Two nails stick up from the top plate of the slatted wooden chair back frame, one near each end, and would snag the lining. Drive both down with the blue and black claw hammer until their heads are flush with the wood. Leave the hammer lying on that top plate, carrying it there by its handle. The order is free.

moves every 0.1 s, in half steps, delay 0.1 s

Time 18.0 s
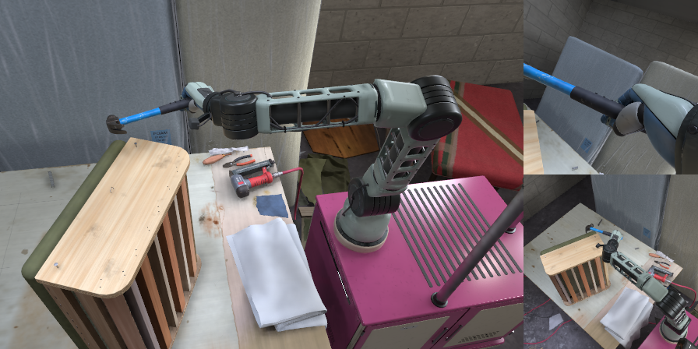C547 R459651438450581530463449578000t510541601i517537603m504543604r491539600l477544591e597630422

R487466402468488499500e477502500
R486466408466486499500
R484468413466482497500
R483470418466480497500
R481472424468480499500
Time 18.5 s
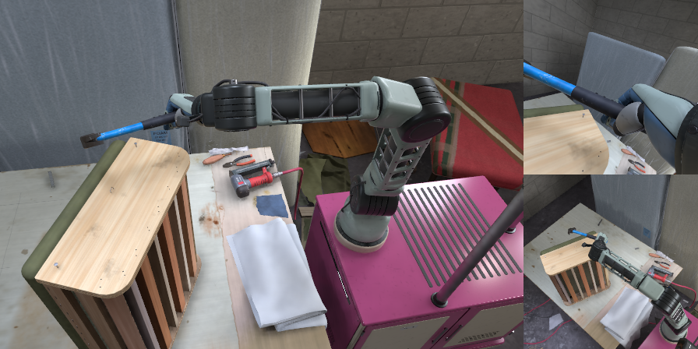C547 R455644413452588502453472584000t510541601i517537603m504543604r491539600l477544591e591631421

R480472429468478499500
R480474431466478499500t508527482
R481474435466478499500
R480476437466480499500i498483490
R480476437466480499500
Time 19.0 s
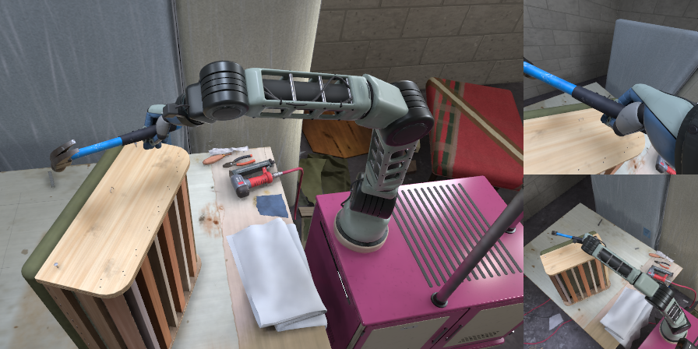C547 R449638392459585468436498577000t511541601i517537603m504543604r491539600l477544591e582632419

R484476436466480499500
R486478437468480497500l500499500
R486480435467480495500
R485478433468480497500i498482489
R485478432468480497500l501499500
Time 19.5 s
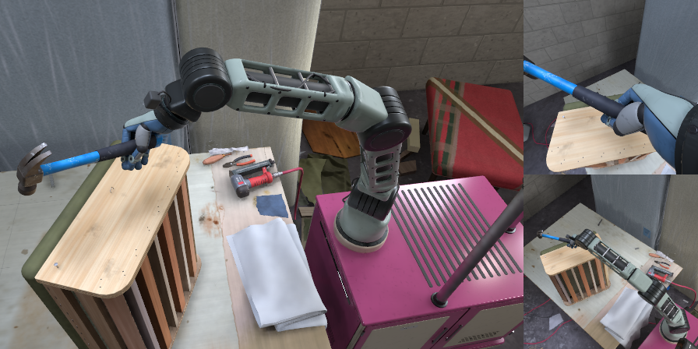C547 R444633370474571435423525559000t511541601i517538604m504543604r491539600l477543591e568637417

R488480443472482497500t507526483
R492488471485490498500
R499492496494496502500l500499500
hold
hold
